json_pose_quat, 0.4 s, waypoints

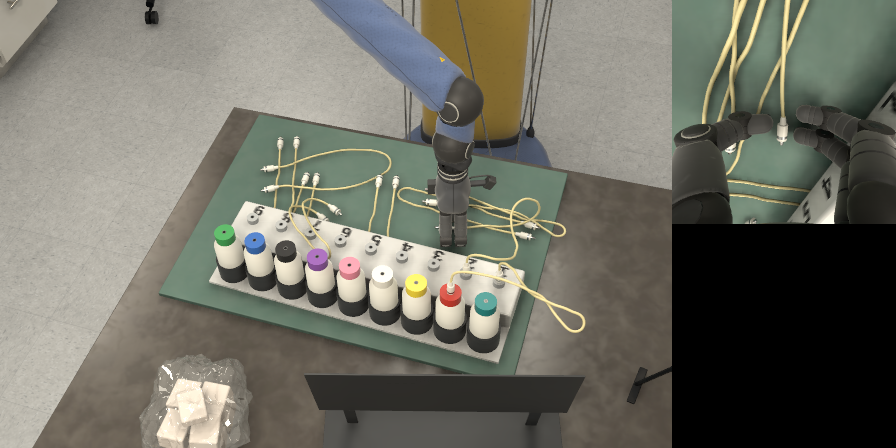R 866 -48 20, -3 1 -100, 100 6 -3, 25, tips 0 -25 159, 15 23 160, -15 23 160. Base. Camera 2120 -38 1548, -63 -13 -77, -10 99 -8
{"arm": {"position": [0.866, -0.048, 0.020], "rotation": [0.014, -0.687, -0.727, 0.010], "gripper": 0.025, "thumb": [0.000, -0.025, 0.159], "index": [0.015, 0.023, 0.160], "middle": [-0.015, 0.023, 0.160]}, "base": [0.000, 0.000, 0.000]}

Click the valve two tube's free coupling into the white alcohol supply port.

{"arm": {"position": [0.866, -0.048, 0.013], "rotation": [0.014, -0.687, -0.727, 0.009], "gripper": 0.011, "thumb": [0.000, -0.017, 0.159], "index": [0.015, 0.015, 0.160], "middle": [-0.015, 0.015, 0.160]}}
